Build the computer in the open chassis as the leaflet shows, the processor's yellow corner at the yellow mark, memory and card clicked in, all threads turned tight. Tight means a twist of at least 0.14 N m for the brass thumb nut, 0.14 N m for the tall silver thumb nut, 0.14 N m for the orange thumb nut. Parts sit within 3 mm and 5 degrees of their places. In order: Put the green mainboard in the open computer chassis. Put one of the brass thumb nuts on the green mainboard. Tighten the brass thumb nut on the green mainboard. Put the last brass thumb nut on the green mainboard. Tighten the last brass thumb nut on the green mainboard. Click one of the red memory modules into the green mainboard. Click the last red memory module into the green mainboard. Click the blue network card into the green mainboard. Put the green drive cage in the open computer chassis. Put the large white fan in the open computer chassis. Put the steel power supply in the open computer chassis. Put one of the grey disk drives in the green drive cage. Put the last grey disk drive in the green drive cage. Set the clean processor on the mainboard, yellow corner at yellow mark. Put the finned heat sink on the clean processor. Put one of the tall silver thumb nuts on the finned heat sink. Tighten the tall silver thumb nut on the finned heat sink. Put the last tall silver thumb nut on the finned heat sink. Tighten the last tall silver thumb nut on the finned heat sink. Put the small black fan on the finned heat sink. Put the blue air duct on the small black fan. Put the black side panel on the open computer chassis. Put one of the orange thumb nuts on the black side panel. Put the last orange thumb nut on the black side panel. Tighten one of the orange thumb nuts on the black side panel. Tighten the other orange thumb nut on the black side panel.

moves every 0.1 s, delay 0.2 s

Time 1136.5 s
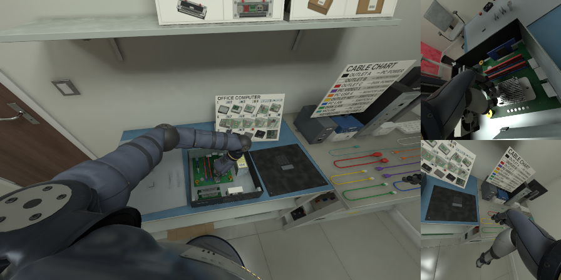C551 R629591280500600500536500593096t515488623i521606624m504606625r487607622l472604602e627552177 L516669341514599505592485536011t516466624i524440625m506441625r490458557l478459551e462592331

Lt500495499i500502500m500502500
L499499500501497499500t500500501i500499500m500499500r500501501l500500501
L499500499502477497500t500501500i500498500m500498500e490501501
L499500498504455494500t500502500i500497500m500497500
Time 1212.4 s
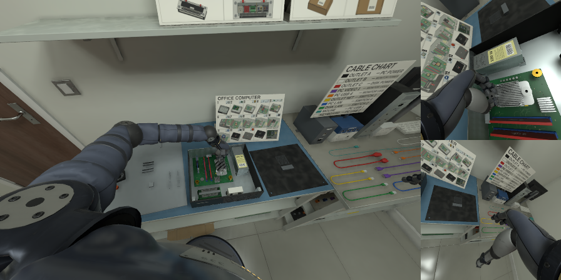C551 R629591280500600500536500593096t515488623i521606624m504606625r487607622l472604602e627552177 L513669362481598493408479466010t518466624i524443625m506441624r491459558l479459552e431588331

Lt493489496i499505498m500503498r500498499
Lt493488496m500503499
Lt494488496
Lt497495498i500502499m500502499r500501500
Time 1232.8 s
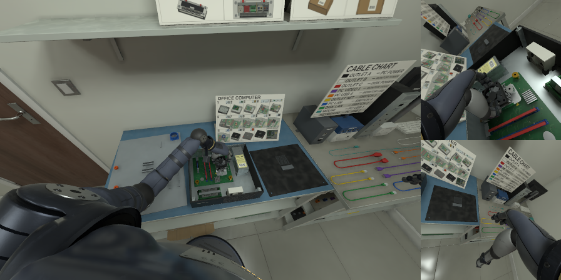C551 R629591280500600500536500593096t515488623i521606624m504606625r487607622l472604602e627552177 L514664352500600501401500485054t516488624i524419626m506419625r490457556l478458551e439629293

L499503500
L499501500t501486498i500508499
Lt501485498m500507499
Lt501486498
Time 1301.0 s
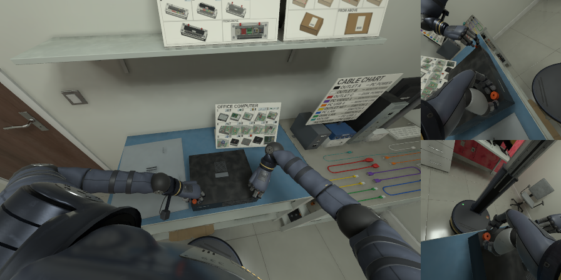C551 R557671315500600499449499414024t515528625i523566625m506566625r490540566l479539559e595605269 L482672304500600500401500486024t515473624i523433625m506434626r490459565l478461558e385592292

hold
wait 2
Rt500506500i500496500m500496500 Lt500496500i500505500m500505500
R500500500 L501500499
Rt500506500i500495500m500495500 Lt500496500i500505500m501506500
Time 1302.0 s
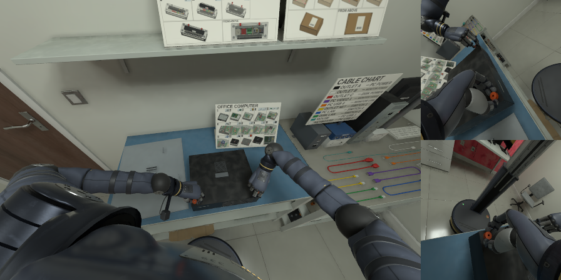C551 R557672315500600500446500416016t515531625i524562625m506563625r490540566l479539559e596606268 L482672304500600500401500490015t515470624i523439626m507440626r490460566l479461559e386591295

R500500498501538501500t503517494i498493497m500495497r500500497 L500500500500538501500t502475490i498513495r500500497l501500497
R499500498501542500500t504519493i498491497m500495497r500500497l501501498e520508465 L501499500500542500500t502471486i497517493m499512493r500500497
R499500498500545500500t504522492i498490497m499494497l501501498 L501499499500545499500t502469485i497518492m499513493r500500497l501499498
R499500499500551501500t505523491r500500497l501501498 L501499499499551500500t502469486i496519493m500514493r500500497l500500498
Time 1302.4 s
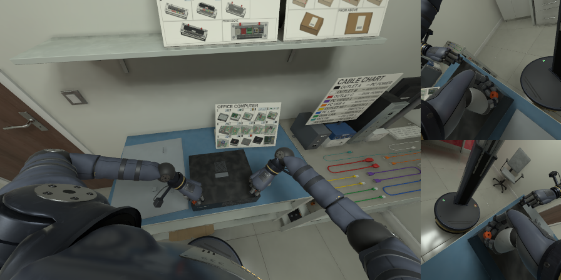C551 R557672315500600500410500455011t513534624i524561624m506559623r490540563l479539556e603609255 L482672304499600500409499542010t517466623i524439625m506442624r490460563l479461557e392590305

R498500499501557501500r500500497l500500498 L501499499499557500500t501471487i497518493m500513494r500500497l500500498
R497499499501557501500t506523491i498490496l500500498e505516449 L500499499500558500500t500473488l500500498
R497499499501555501500i498489496r500501497l500500498e484528449 L500499499500556501500t499477491i498514495m500510496r500499498l500499498
R497499499501555500500e471532453 L500499499500555501500t498481493i497511496m501507497l500499498
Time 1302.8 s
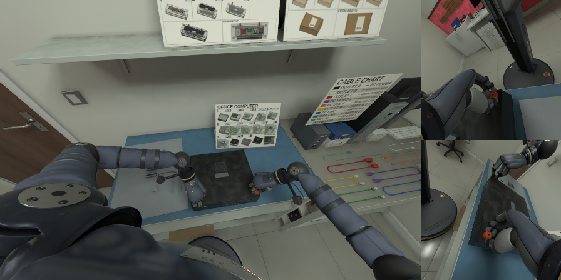C551 R557672315501600500405501531010t513535623i524561625m505558623r490540559l479540554e609615235 L482672304501600500465500594009t517465623i524440625m505443624r491460559l479460554e407596315

R496499500501556500500 L499499500500555501500t497484495i497509497m501505498r499499498
R496499501501556500500r499501499l500501499 L499500500501555501500t497487496i498508498m500504498r499499499l500499499
R496499501501557500500e435533476 L499500500501556501500t497489496i499507498m501503498l500499499e540499515
R497499502501545500500e439525485 L499500501500544501500t498492497i499506498m501503499r500498499
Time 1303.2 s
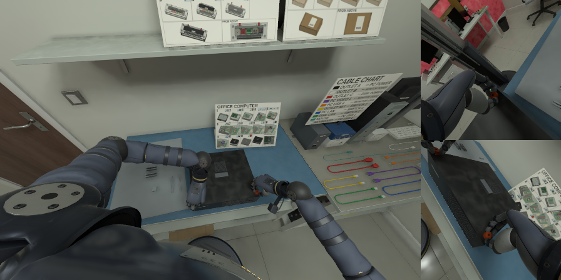C551 R557672315500600500458501591010t513535624i524561624m505558623r490541557l479540552e594627218 L482672304500600500545500589010t516466624i524440625m506442625r490459557l479459552e425598324

R498499502501523500500t507523491r500501499l500501499 L499500501500522501500t497493498i499505498m501502499
Lt499491497i498506497m500504498
L500500501500500500500t500486495i498508497m500506497
Lt502484495
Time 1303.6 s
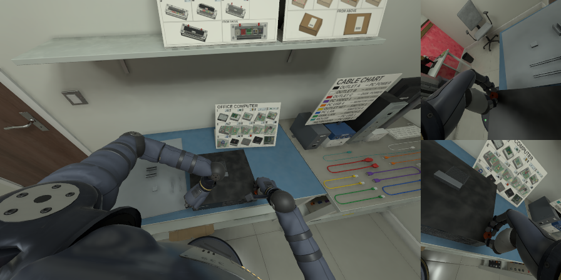C551 R558672315500600500508500600010t512535624i524561624m505558623r490542556l478542551e579634214 L482672304500600500583500556012t513467624i524441625m507441625r490457556l478458551e434598327

Rt504512496i499495498m500498499 Lt501492498i499504499m500504499
Rt499500500i500499500m500500501 Lt500501500i500501500m500501500
R498499503500487500500t500499500i500501500m500502500 L500500501500487500500t500502500i500499500m500499500
R497500503500464499500t500498500i500503500m500503500 L500500501500465500500t500503500i500498500m500497500
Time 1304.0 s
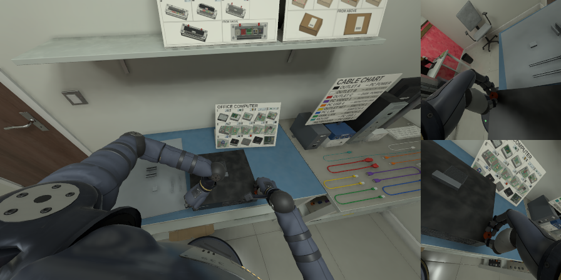C551 R557672315500600500508500600011t512533624i524561624m505559623r490542556l478542551e578634214 L482672304500600500583500556012t514467624i524440625m507441625r490457556l478458551e433598327

R498500502500448500500t501498500i500504500m500504500 L500500501500449500500t500504500i500496500m500496500
R500500500500445501500i500502500 L499500501500445500500
R502500500500446501500t501500499m500501500e541471534 L499500501500445499500t500502500
R502499500500446501500i500499500m500499500 L499500500500446499500i500499500m500497500r500501502l500501501
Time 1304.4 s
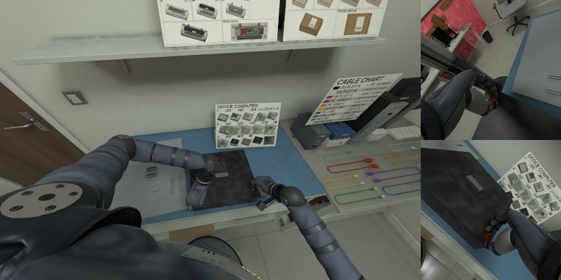C551 R556672315501600500446500584019t512529624i524564625m505562623r490542556l478542551e600623222 L482672304499600500532500595021t513472624i524436625m507437625r490457556l478458551e421598322

R500498500500445501500 L499500499500445499500t501500500i500499500r500502506l500502505e457490479
R500499500500443501500r500500501l500500501 L500500499500443499500r500501505l500501504
R499499501500441501500t501498501i500501501m501502501r500498503l500499501 L499500500500442499500i500499500r500501503l500501503
R499499501499443500500t502498501i500502501m501504501r500498506l501498505 L499500500500444499500t501501501r500500502l501502503
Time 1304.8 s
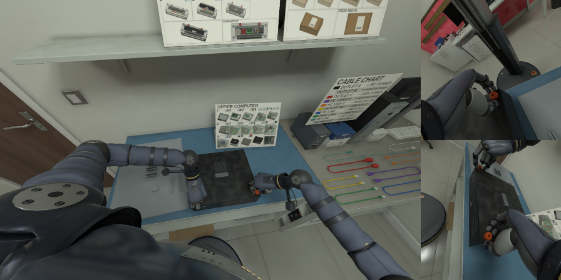C551 R557672315501600501402500518018t513529623i524563625m505561623r490542556l478542551e607615240 L482672304499600500451500587023t514472624i524435625m507434625r490459561l478460555e403594313

R499499500499447500500r500499504l501498506 L499500499501448499500r500500502l501501503
R500499500499452500500i500501500m500503501r500500503l500499504 L500499499500453499500r500500502e475498469
R500499500500458500500i500501500r500500502l500500503 L501498499500458499500r500500502l500500502e480506466
R500500500500461500500r500500502 L500500498501462500500r500500502
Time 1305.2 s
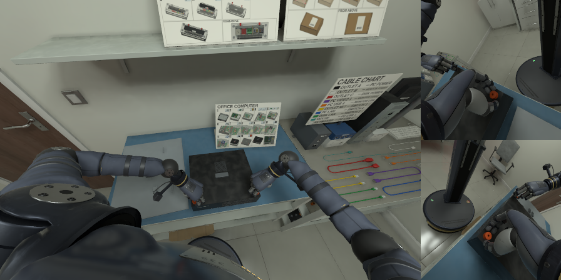C551 R557672315500600500418500443023t514527624i524565625m506565625r490540561l478540556e600609260 L482672304500600499404500528024t515473625i524434625m507434625r490459563l479461558e390591301

R500500500499469499500r500500502 L501500498501470499500r500500502l500500501
R500499500499484499500r500500502l500500501 L501499499501484499500
Rr500500502 Lr500501501
Rr500500502
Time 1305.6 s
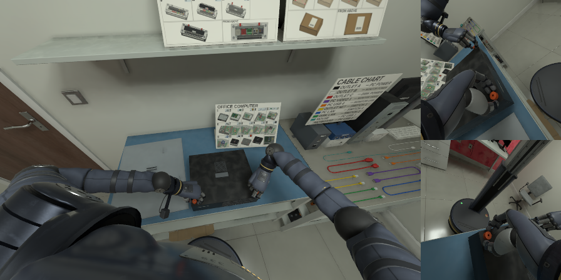C551 R557672315500600500449500414024t514527624i524566625m506566625r490540564l478540558e594606269 L482672304500600499401500485024t515473625i524434625m507434625r490459565l479461559e385594291

Rl501499501
hold
Rt501503500i500496500m500497500 Lt500495500i500503500m500504500
Rt501505500i500495500m500495500 Lt500493500i500505500m500505500
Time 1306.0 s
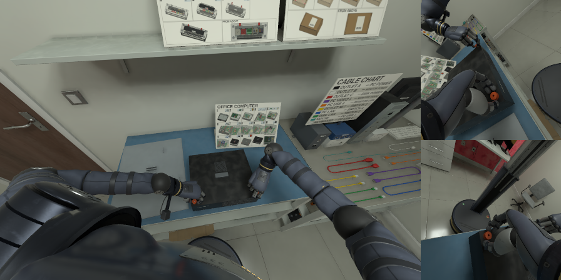C551 R557672315500600500450500414024t514527624i524566625m506566625r490540566l479539559e594606269 L482672304500600500401500485025t515473625i524434625m507434625r490460566l479461559e385594290

Ri500495500 Lm500505500
Rt500504500i500496500m500496500 Lt500496499i499501500m500501500
R500501500500502500500t500507498i499496499m500498499 L501500500500502500500t501486495i499504498m499505497r500500498l500499499
R500501500500514500500t501516495i499492497m500494497r500500497l500500498 L501500500500515500500t502482493i498506497m499506496r500500497l501500497
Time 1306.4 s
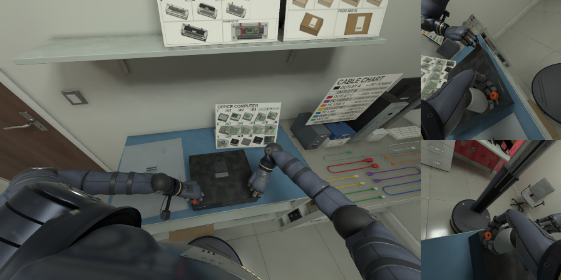C551 R557672315500600500449500414015t515531624i524561626m506561625r490540566l479539559e594606269 L482672304500600500401500485015t515469625i524438625m507439625r490460566l479461559e385594290

R500500499500529500500t503524491i498488495m500491495 L501500500500529500500t503478492i499508497m499508496r500500497l501499497
R500500499500537500500r500500497l501500497 L502500501500537500500t504471486i498513495m500512494r500500497
R500500499500542501500t505524491i497487496m500492497r500500497 L502499500500542500500t504464482i497518493m500515493r500500497l501500498e517501524
R500500499501546501500r500500497l501501497 L501499499500546500500t504465481i497519492r500500497l500500498
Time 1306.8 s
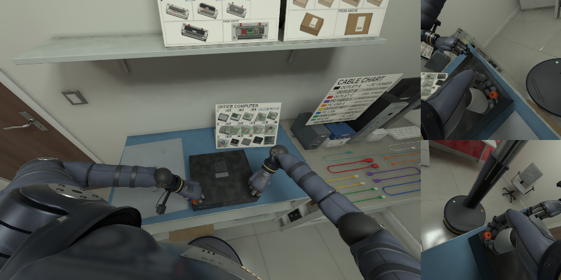C551 R557672315500600500422500437010t513534624i524560625m506558623r490540563l479539557e598609261 L482673304499600500402499521011t516465624i524438624m506441623r490460563l479460556e388591299

R500500498501550500500t505523491i497487495r500500497 L501499498499550500500t503465482m499515493r500500497l500500498
R499500498500555500500t505520493i498488496m499495498r500500497l500500498 L500499498499555500500t503467483i497519493m498514493r500500497l500500498
R499501498500558500500t504517494i499490496m500496498r500501497l500500498 L500499498499558500500t503470486i497517494m498513494l500499498
R498500498501558500500t504515495i499492497m500498499l500500498e501516449 L500499498500558501500t503473488i497515495m499511495r500499498l500499498
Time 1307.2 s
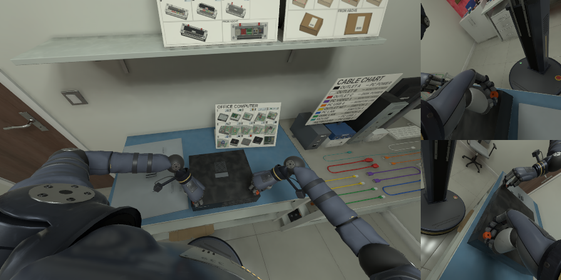C551 R557672315501600500400501506010t514534624i523560625m506557623r490540560l479540554e605615243 L482673304500600500442500582010t515465623i524439624m506441624r490460559l479460554e400596309

R498500499501557500500t504512496i498493498m500499500l500501498e485524451 L500499499500557501500t502477490i498512495m501508496
R498500499501557501500t505511497m500499500r499501498 L499500499500557501500t502480492i498510496m501505497l500499499
R497500499501558500500l500501499e457530462 L498500499500557501500t501483494i499509497m501503498r499499499l500499499
R497500500501558500500t505513496i499492497r500501499l500501499 L497499500501557501500t501485495i499510497m500503499
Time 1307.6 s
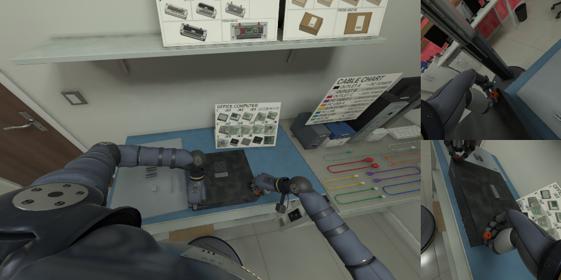C551 R557672315500600500439500579011t514533624i524560626m506558624r490541557l479540552e601623223 L482672304501600500525500597010t515465623i523438625m506442623r491459557l479459552e418600319

R497500500500554500500t504513496r500502499 L497499500501553500500t502481493i498511496m500505498r499499499e534497514
R497500500500534499500 L498500501500533501500t503480492r500498499
R497500501500513499500t505514496 L498500502500512501500t504478492i498512496m500507497
Rt506515495m500497498 Lt504477491m500508497
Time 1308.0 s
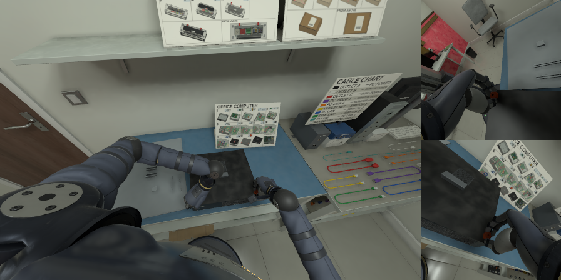C551 R557672315499600500506500600011t514533624i524560625m506558624r490543556l478541551e579634214 L482672304500600500582500557010t513466624i524439625m506441624r490458556l478458551e432600325

Rt506516495i498492497m500496498 Lt505475491i498513496m500509497
Rt504512496i498494498m500497499 Lt503481494i498510497m500507498
Rt501504499i499498499m500499500 Lt501494498i499503499m500502499
R497500502500496500500t499499500i500501500m500501500 L498500502500495500500t500501500i500499500m500499500
